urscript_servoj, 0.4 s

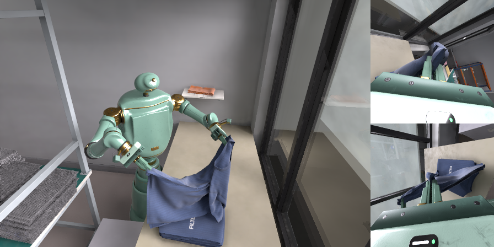R joints 79 37 -33 78 106 -100 -92, 648 -247 1234, 57 50 -65, -25 -65 -72, 3. L joints 67 31 -39 99 45 -74 -78, 687 187 1230, 95 -17 -27, 7 -71 70, 6. Torso joints 363. Base. Camera 1395 -517 1877, -75 47 -47, 53 85 1
servoj([1.3830, 0.6516, -0.5720, 1.3700, 1.8479, -1.7429, -1.6046]) # right
rq_move(248) # right
servoj([1.1675, 0.5380, -0.6778, 1.7218, 0.7775, -1.2936, -1.3575]) # left
rq_move(242) # left
set_torso([0.363])
set_base([0.000, 0.000, 0.0000])

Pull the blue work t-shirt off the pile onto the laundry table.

servoj([1.4338, 0.6271, -0.5629, 1.3458, 1.8026, -1.7138, -1.5867]) # right
rq_move(251) # right
servoj([1.1722, 0.5100, -0.5875, 1.7072, 0.7883, -1.3722, -1.1593]) # left
rq_move(244) # left
set_base([0.000, 0.000, -0.0002])
